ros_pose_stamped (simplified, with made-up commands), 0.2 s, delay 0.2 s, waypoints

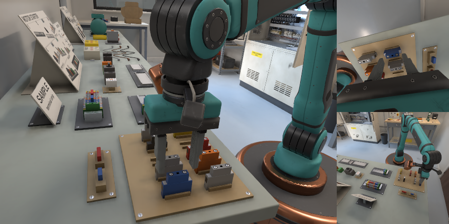R 803 209 65, 0 0 -100, 99 -16 0, 50. Camera 973 490 312, -42 -80 -42, -90 44 5
pose: {position: {x: 0.8026, y: 0.2095, z: 0.0653}, orientation: {x: 0.763, y: 0.646, z: 0.001, w: 0.000}}
gripper: {position: 0.0501}

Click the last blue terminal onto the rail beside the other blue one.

pose: {position: {x: 0.8026, y: 0.2092, z: 0.0440}, orientation: {x: 0.762, y: 0.647, z: 0.001, w: 0.000}}
